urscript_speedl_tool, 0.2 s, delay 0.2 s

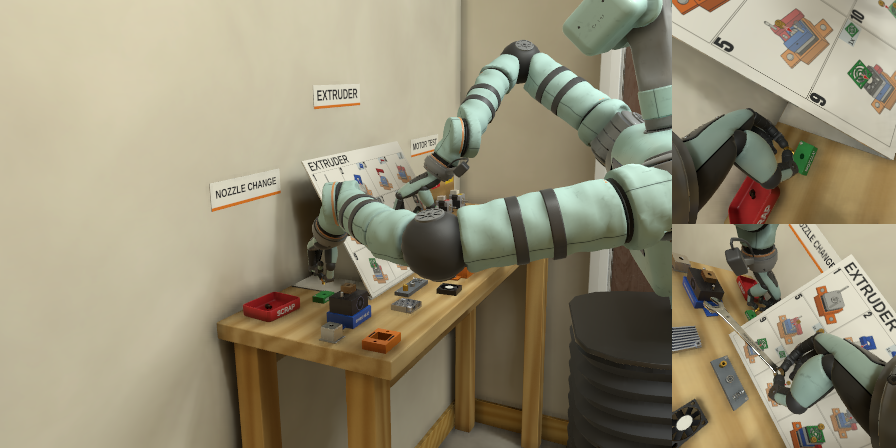R 144 282 1197, 1 100 0, -98 1 19, 0, tips 15 29 91, 15 49 92, 5 29 64. L -41 366 1123, -3 100 4, 53 5 -85, 0, tips 14 -30 90, 15 -47 92, 5 -32 59. Base. Camera 404, -1 22 98, 100 4 0

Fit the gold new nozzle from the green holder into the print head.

speedl(in_tool([0.000, 0.000, 0.000, 0.00, 0.00, 0.00]), a=5) # right
rq_move(255) # right
set_thumb([0.000, 0.000, 0.000]) # right
set_index([0.000, 0.000, 0.000]) # right
set_middle([0.000, 0.000, 0.000]) # right
speedl(in_tool([-0.013, 0.117, -0.067, 0.01, 0.02, 0.59]), a=5) # left
rq_move(255) # left
set_thumb([0.000, 0.000, 0.000]) # left
set_index([0.000, 0.000, 0.000]) # left
set_middle([0.000, 0.000, 0.000]) # left
set_base([0.000, 0.000, 0.00])
